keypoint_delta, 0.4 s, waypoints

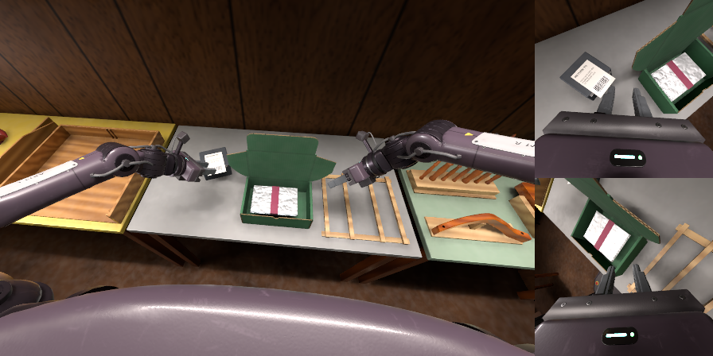R 221 554 367, -53 84 13, 72 37 58, 32. L -206 569 436, 46 74 48, 73 -2 -68, 32. Base. Camera 759, 0 82 57, 100 0 0

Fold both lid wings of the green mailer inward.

R556492524490489480454471513 L493485562526496416572496445 B500500500
